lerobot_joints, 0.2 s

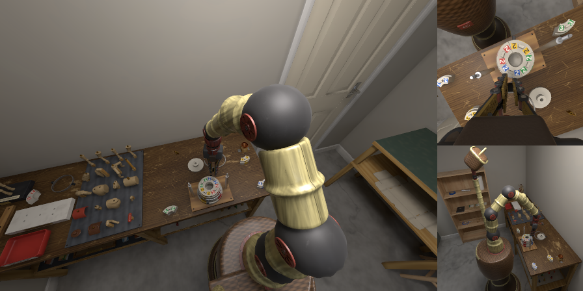R joints -11 4 33 105 6 44 -155, 460 104 1007, -13 4 -99, 31 95 0, 11. Torso joints 282. Base. Head -13 52. Camera 50 175 1766, 59 -14 -79, -23 -97 0
{"j1.pos": -11.0, "j2.pos": 4.3, "j3.pos": 33.5, "j4.pos": 104.8, "j5.pos": 5.8, "j6.pos": 44.3, "j7.pos": -155.1, "grip.pos": 8, "t1.pos": 282.1, "forward.pos": 0.0, "left.pos": 0.0, "turn_left.pos": 0.0, "pan.pos": -13.5, "tilt.pos": 52.1}

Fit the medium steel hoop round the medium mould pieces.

{"j1.pos": -15.2, "j2.pos": 0.0, "j3.pos": 34.8, "j4.pos": 110.5, "j5.pos": 9.1, "j6.pos": 44.0, "j7.pos": -153.9, "grip.pos": 4, "t1.pos": 282.1, "forward.pos": 0.2, "left.pos": 0.0, "turn_left.pos": 0.0, "pan.pos": -13.4, "tilt.pos": 52.1}
